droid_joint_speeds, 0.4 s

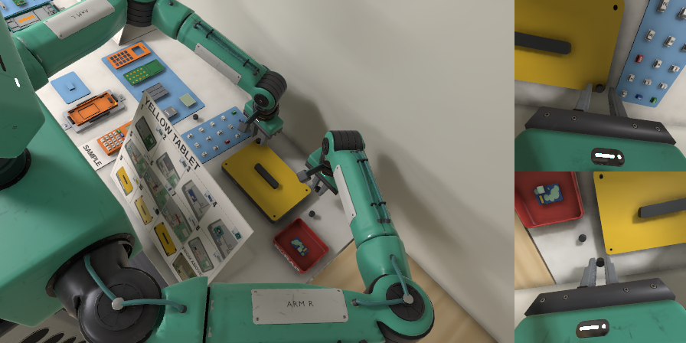R joints 88 43 -101 96 87 -78 53, 610 -233 73, -1 0 -100, 0 100 0, 16. L joints 89 14 -106 85 90 -74 71, 604 1 48, 0 0 -100, 0 100 0, 32. Torso joints 615. Base. Camera 113 -391 948, 40 30 -87, 74 -66 11

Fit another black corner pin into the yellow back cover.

[-0.04, -0.09, -0.01, 0.01, -0.04, 0.03, 0.09, 1.00, 0.10, 0.41, -0.03, 0.48, -0.05, 0.00, 0.07, 0.71, 0.005, 0.000, 0.000, 0.000]
